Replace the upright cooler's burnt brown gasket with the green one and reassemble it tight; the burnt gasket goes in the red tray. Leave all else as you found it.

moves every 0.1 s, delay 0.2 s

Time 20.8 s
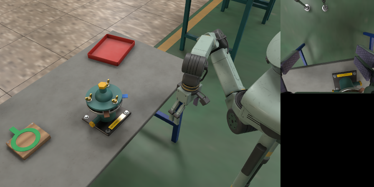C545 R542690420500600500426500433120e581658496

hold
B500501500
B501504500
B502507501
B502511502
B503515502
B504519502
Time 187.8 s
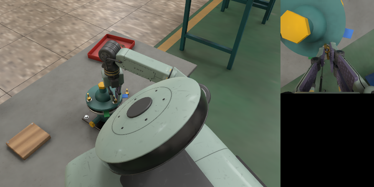C545 R468700453500600500596500528005e546661413

hold
hold
R500499500500504500500
R500499500500522500500
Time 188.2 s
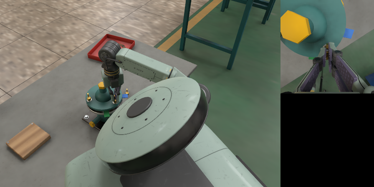C545 R468700453500600500596500528004e546661413

R500499500500541500500e499495497
R500499500500549500500e499500500
R500499500500550500500e499500501
R500499500500551500500e500501501
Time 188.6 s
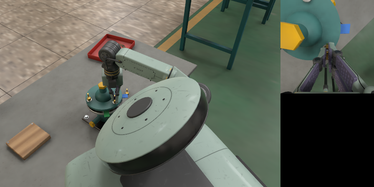C545 R468700453500600500599500487004e546660411

R500499500500549500500e499499500
R500499500500530500500
R500499500500512500500
hold
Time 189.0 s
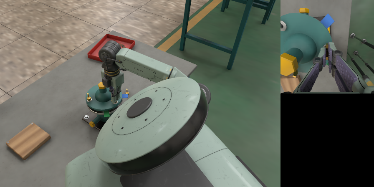C545 R468700453500600500568500427004e546660411

hold
hold
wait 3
R500499500500513500500e500506504
R500499500500522500500e499506505
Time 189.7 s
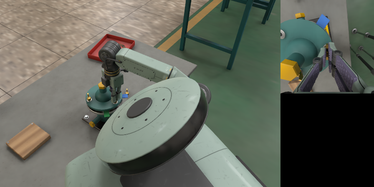C545 R468700453500600500565500424004e546659411

R500499500500517500500
R500499500500508500500
hold
hold
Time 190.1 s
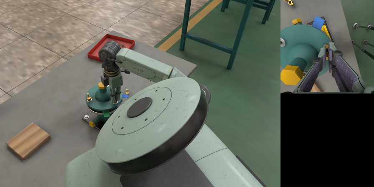C545 R468700453500600500550500413004e546661412

R500499500500503500514
hold
hold
hold
hold
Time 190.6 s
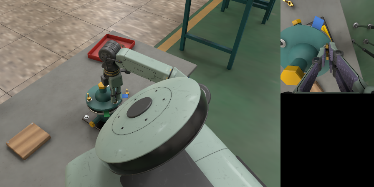C545 R468700453500600500548500412018e546661412

hold
R500494500
R500482501
R501479509500497500500
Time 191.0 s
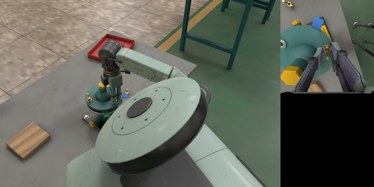C545 R468700453500600500548500412020e546660412

R504485521500492500500
R507497534500486500500
R510508546500479500500
R510515551500475500500
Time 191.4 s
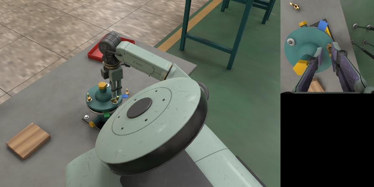C545 R470693461500600500558500418020e542660415

R510520551500473499500
R509527545501472499500
R507536535501471500500e495516510
R507545532501470500500e497518509
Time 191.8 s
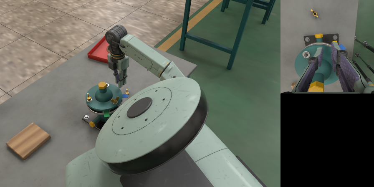C545 R474700480500600499582499442020e537669424

R507549532502470500500
R506548530501473500500
R505545527501477500500
R504536522501483500500
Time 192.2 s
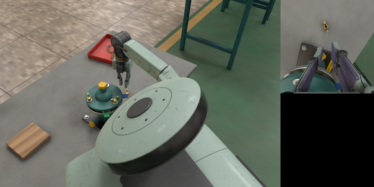C545 R477719494500600499598500482020e535678429

R502524515501490500500
R502514509501495500500
R501506504501498500500
hold
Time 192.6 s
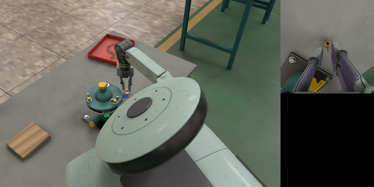C545 R479733503500600499600500504020e532685432

hold
hold
hold
R499510499
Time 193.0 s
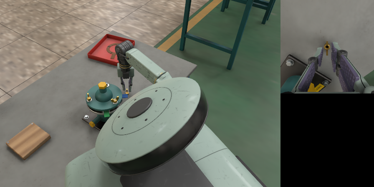C545 R479733503500600500600500505020e532685432

R499519498
R500516498
R501506499
hold
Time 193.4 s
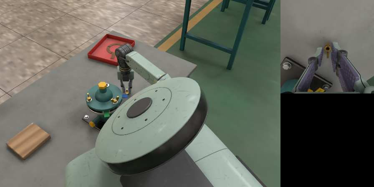C545 R479739502500600500600500505020e533687431

hold
R500501500500500500480
hold
R500500500
hold
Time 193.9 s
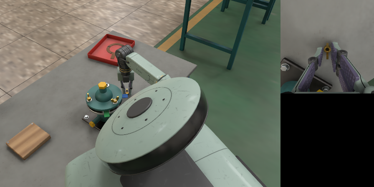C545 R479739502500600500600500505018e534688431

hold
hold
hold
hold
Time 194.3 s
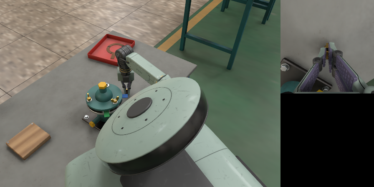C545 R479739502500600500600500505005e534688431

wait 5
R500501500
hold
hold
R499491499500497500500
R497481497500491500500
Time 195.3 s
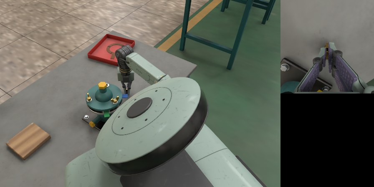C545 R479739502500600500600500505004e534688431

R493469493500477500500
R489462489500463500500
R486461487499454500500
R486463486499451500500e493475497
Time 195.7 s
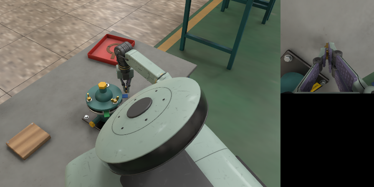C545 R477729500500600500596500529004e533682431

R486466487499450500500e492475497
R487467487500450500500e493485499
R486467487500449500500
R486469486499450500500
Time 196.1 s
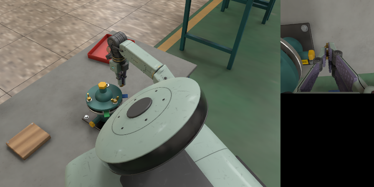C545 R470711494500600500542500591004e530673430

R484470484499451500500e490484499
R482471482500453500500e491481497
R480476480500458500500e492484497
R481485481500467500500e492493501
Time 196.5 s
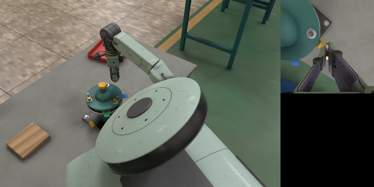C545 R463698487500600500470500595004e526667430

R486497486499479500500
R493506493499490500500
R498506498500496500500
hold
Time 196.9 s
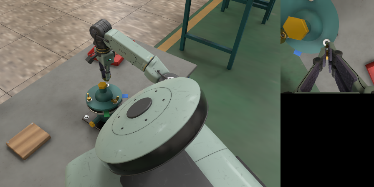C545 R457695481500600500440500580004e524666430

R500500500
hold
hold
R500504500
R500508500
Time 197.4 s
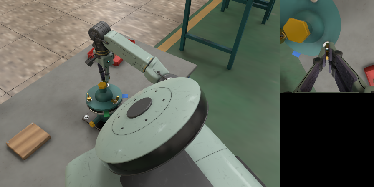C545 R457696481500600500439500579004e524666430

R500509501
R499507500500504500500
R500504500500523500500
R500501501500544500500
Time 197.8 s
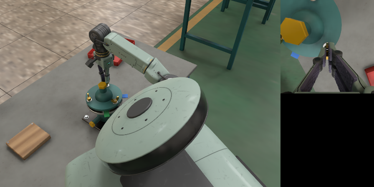C545 R457699481500600500439500579004e525668430

R500501501500553500500
R500501501501551500500
R500501501501533500500
hold
